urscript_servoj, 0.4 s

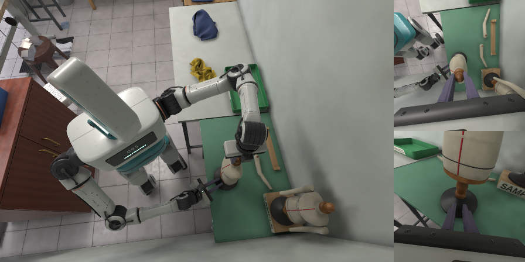R joints 49 2 -78 76 -109 37 -29, 414 254 831, 4 81 -58, 100 -5 0, 20. L joints 134 54 -103 93 -62 111 -166, 414 308 1199, 1 0 -100, 46 89 0, 26. Torso joints 380. Base. Camera 498 75 1950, -33 21 -92, 58 81 -2
servoj([0.8556, 0.0314, -1.3631, 1.3197, -1.9015, 0.6513, -0.4996]) # right
rq_move(216) # right
servoj([2.3430, 0.9384, -1.7981, 1.6272, -1.0895, 1.9372, -2.8887]) # left
rq_move(203) # left
set_torso([0.380])
set_base([0.000, 0.000, 0.0000])

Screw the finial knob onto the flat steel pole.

servoj([0.8530, 0.0229, -1.3676, 1.3026, -1.9040, 0.6503, -0.5027]) # right
servoj([2.3402, 0.9405, -1.7996, 1.6279, -1.0926, 1.9345, -2.8863]) # left
rq_move(179) # left
set_base([0.000, 0.000, 0.0004])
